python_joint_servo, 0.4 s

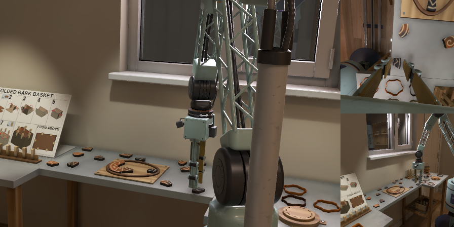R joints 63 23 139 0 17 -60, 253 -429 49, 0 0 -100, -6 -100 0, 46. Torso joints 17. Base. Camera -63 946 586, 29 -93 -21, -95 -31 5
arm.servo_j([1.092, 0.409, 2.430, 0.006, 0.301, -1.043])
arm.gripper.move(0.046)
torso.move(0.017)
base.move(0.000, 0.000, 0.000)

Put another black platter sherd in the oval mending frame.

arm.servo_j([1.089, 0.431, 2.435, -0.009, 0.276, -1.025])
